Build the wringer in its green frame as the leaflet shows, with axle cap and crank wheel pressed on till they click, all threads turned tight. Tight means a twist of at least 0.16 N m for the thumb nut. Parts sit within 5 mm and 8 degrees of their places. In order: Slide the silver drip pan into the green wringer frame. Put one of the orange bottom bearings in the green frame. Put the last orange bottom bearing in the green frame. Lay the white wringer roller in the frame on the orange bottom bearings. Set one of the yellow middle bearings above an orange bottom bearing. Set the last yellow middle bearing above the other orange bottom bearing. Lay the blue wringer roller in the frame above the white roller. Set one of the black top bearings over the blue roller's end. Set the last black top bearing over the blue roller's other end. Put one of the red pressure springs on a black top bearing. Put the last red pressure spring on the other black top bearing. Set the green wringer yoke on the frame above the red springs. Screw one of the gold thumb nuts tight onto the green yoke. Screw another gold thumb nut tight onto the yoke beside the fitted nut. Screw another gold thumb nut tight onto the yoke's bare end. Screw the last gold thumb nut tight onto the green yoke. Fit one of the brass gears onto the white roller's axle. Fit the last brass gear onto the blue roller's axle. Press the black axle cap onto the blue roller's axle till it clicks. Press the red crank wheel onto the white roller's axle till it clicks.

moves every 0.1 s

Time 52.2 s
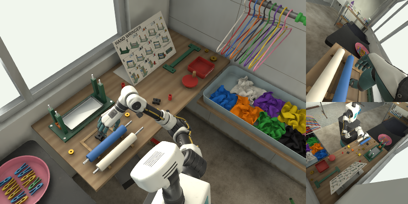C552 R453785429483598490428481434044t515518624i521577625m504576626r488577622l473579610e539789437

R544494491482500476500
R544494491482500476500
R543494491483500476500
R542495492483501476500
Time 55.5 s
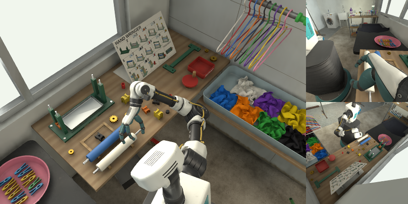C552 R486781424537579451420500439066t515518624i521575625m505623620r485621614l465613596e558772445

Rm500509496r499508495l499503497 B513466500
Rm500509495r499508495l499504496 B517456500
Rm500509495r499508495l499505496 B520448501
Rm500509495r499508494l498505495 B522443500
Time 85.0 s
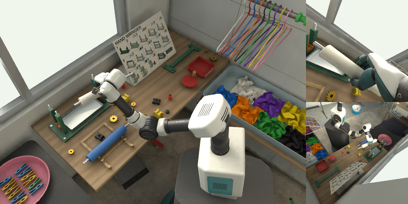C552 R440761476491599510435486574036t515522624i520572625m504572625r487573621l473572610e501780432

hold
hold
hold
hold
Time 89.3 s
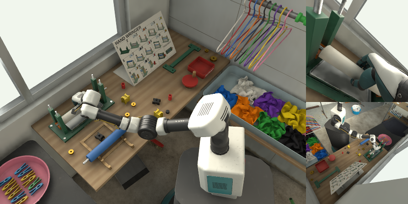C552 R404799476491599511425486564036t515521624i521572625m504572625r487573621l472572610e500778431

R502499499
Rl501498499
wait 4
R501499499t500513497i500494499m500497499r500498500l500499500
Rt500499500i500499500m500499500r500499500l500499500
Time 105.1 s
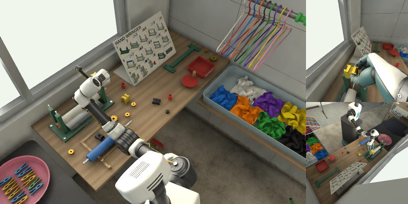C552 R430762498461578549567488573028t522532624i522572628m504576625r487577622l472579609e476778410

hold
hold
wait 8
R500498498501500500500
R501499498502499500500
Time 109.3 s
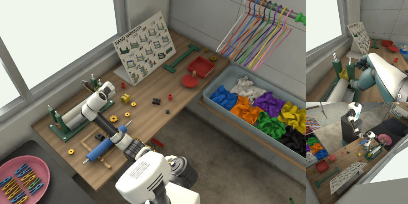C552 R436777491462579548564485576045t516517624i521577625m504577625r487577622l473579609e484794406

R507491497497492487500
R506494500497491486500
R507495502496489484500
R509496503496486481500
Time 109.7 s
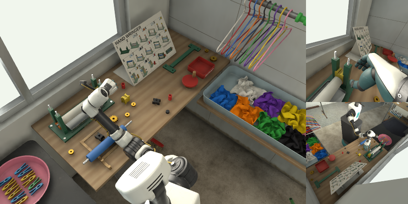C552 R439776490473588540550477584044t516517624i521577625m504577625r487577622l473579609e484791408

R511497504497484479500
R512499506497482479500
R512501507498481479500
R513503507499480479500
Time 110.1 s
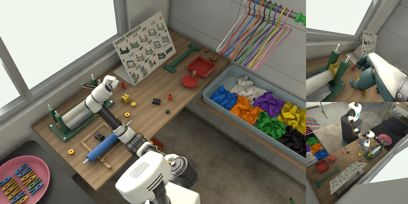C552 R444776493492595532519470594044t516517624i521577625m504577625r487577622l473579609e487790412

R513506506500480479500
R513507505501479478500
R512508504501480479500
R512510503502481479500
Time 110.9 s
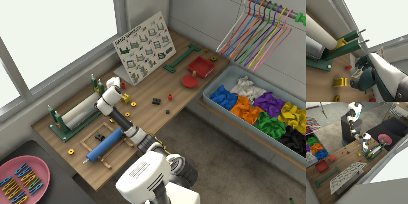C552 R456785497531585543449476583044t516517624i521577625m504577625r487577622l473579609e501797415

R511514500504483477500
R510515499505483477500
R510514499505484478500
R510511499504487481500
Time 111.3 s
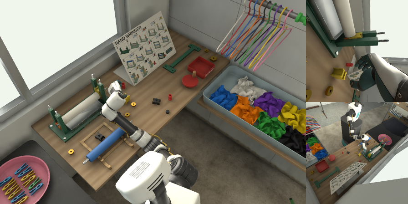C552 R460791498544569557426492566044t516517624i521577625m504577625r487577622l473579609e508802414

R507508499503491486500
R503503499501495493500
R501499498
R500497498500500500500
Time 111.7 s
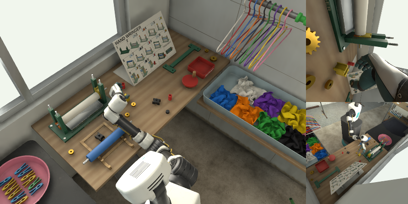C552 R462794499547562563420500559044t516517624i521577625m504577625r487577622l473579609e511804413

hold
hold
hold
R501498499
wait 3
R500505499
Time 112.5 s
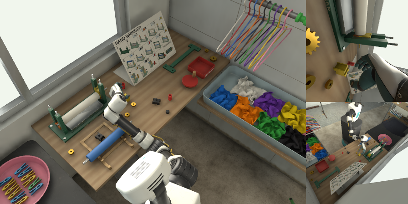C552 R462793499547562563420500560044t516517624i521577625m504577625r487577622l473579609e511804413

R500513499
R500518498
R501517498
R501513499
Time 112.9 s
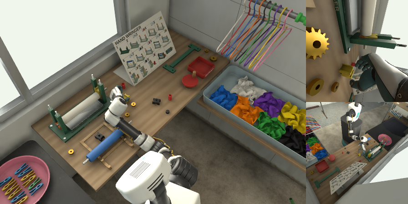C552 R462800498547562563420500560044t516517624i521577625m504577625r487577622l473579609e513807411

R501509499
hold
hold
R500498499
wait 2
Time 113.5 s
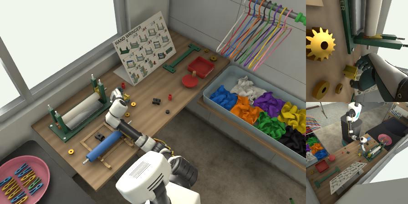C552 R462803499547562563420500560044t516517624i521577625m504577625r487577622l473579609e513807410

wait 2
Rt505512500i501496501
hold
Ri501496501
Ri500496501
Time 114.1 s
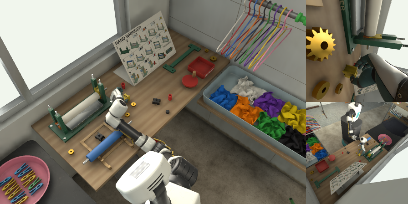C552 R462803499547562563420500560032t520528625i522573626m504577625r487577622l473579609e513807410

Ri500496500
Rt500501500i500496500
Ri500496500
Rt500504499i500496500
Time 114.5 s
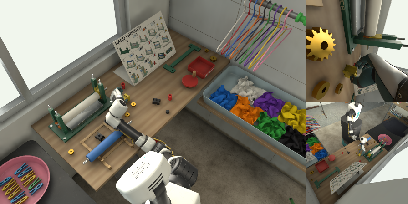C552 R462803499547562563420500560030t520528625i522570627m504577625r487577622l473579609e513807410

Rt500506499
Rt500508498
Rt501509498
Rt502508498
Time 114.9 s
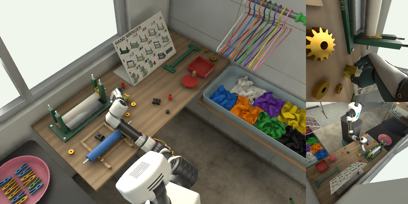C552 R462803499547562563420500560029t520530624i522571628m504577625r487577622l473579609e513807410

hold
R500493499
R500485499
R501476499
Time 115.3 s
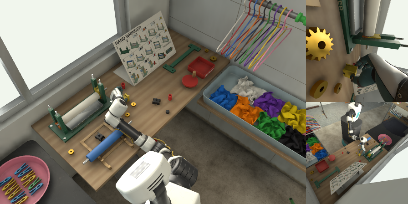C552 R462801499547562563420500560028t521531624i523572628m504577625r487577622l473579609e513807411

R501471498
R501475498
hold
hold
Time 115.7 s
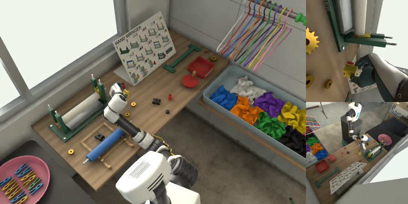C552 R462793498547562563420500560028t521531624i523572628m504577625r487577622l473579609e510804413

R500498499
hold
hold
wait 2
R495489489499494501500
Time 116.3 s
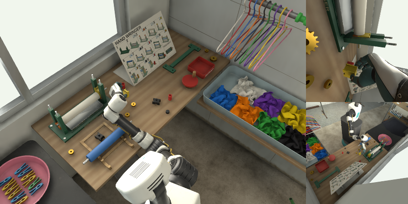C552 R462793499547562563420500560028t521531624i523572628m504577625r487577622l473579609e510804413

R489478478496488502500
R480467469494481503500
R472461464494476504500
R464460465494474504500
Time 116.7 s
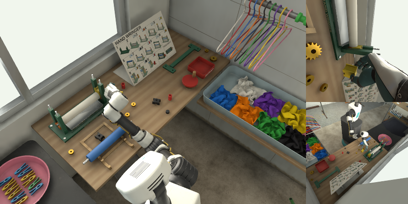C552 R454782488529568568408500538028t521531624i523572628m504577625r487577622l473579609e508802415

R457461469495473504500
R452465473497473504500
R450468475498473505500
R448471475500473505500
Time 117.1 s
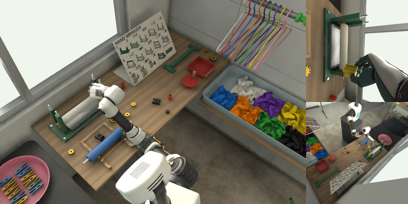C552 R434768476498572570400496501028t521531624i523572628m504577625r487577622l473579609e496794415

R449473475502474505500
R449474473503474504500
R449474471504473503500
R449475469505472502500
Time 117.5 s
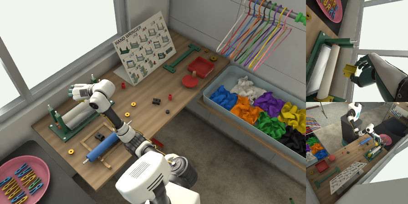C552 R411758466469569566407492464028t521531624i523572628m504577625r487577622l473579609e483786411

R450477469507472502500
R452481470508472503500
R456486472508473503500
R466498477508477503500
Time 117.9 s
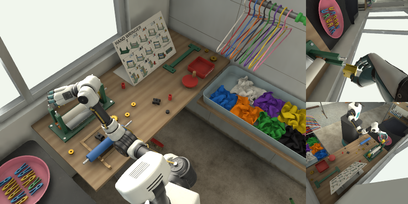C552 R390751453443561555428496431028t521532624i523572628m504577625r487577622l473579609e473776407

R477511483506482503500
R489523491503490502500
R497525497
R500517499
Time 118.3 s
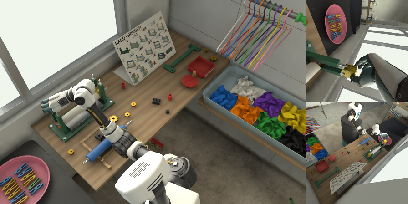C552 R383758449433556548441498419028t521532624i523572628m504577625r487577622l473579609e473779406

hold
R501498498
hold
hold
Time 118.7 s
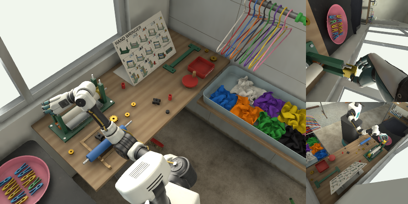C552 R383760449433556548441498419028t521532624i523572628m504577625r487577622l473579609e474780406

hold
hold
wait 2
R502498499501500501500
R502499499502499501500
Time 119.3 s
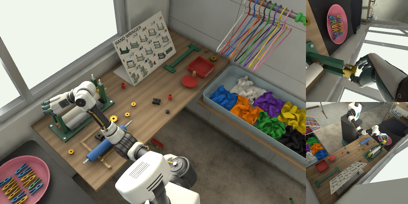C552 R384760449433556548441498419028t521532624i523572628m504577625r487577622l473579609e474781406

R502503499502499501500
R501507498
R501517498
R500525498
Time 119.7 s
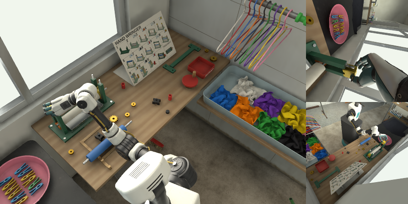C552 R384764449432555548442499419028t521532624i523572628m504577625r487577622l473579609e476784406

R501532499
R501534499
R501534499
R500532498
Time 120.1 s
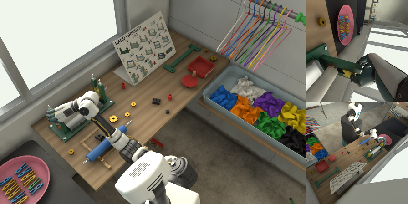C552 R384778449432555548442499419028t521532624i523572628m504577625r487577622l473579609e480792404

R500524498
R501516498
R501506498
hold
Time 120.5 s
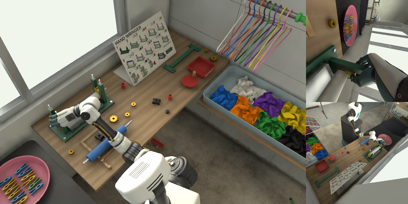C552 R384786449432555548442499419028t521532624i523572628m504577625r487577622l473579609e483796402

hold
R500498499
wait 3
Rt499499501i500497500
R502497498t500499500i500499500
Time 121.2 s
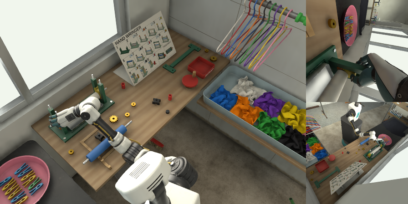C552 R384786449432555548442499419028t521531624i523572628m504577625r487577622l473579609e483796402

R510491492t500498500i500502500m500502500r500502500l500502500
R519484486500501500500t500497499i500505499m500505500r500505500l500505500
R527478480499502500500t499490500i499512498m500508500r500508500l500508500
R529479479497503500500t497490500i499507498m500503500r500503500l500503500
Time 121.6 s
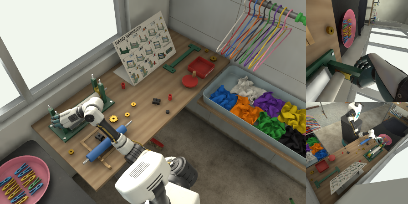C552 R391781444432555549441498420038t521527624i522578627m504582625r487582622l472585609e486799402

R525487483493507501500t496492500i499501498m500498500r500497500l500496500
R521496489490512501500t496495500i499496499m500493500r500493500l500493500
R520503492486516500500t497497500i499496500r500495500l500495500
R522505493484519499500
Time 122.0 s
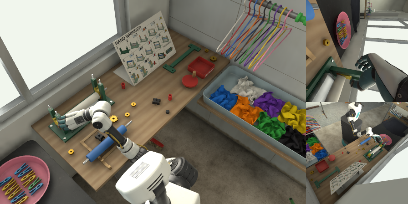C552 R400779439439561551429488431045t516518624i521578625m504577625r487577622l473580609e492805400

R525507494483521499500
R527508494482522499500t499500500i500499500
R528510494482523499500
R527510495484523499500
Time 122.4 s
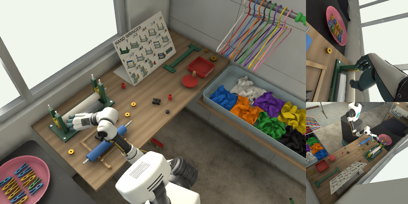C552 R412784437456575550412475460044t515517624i521577626m504576625r487577622l473579609e496811395

R525510495487521499500
R521508496489518500500
R513504497494511500500
R505500498498504500500
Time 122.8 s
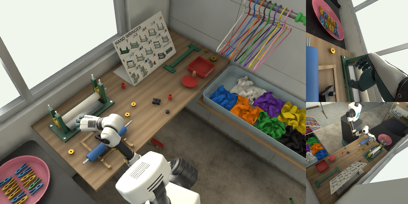C552 R421788436468582547405471487044t515518624i521576625m504576625r487577622l473579609e499815389

hold
hold
hold
hold
B500503501
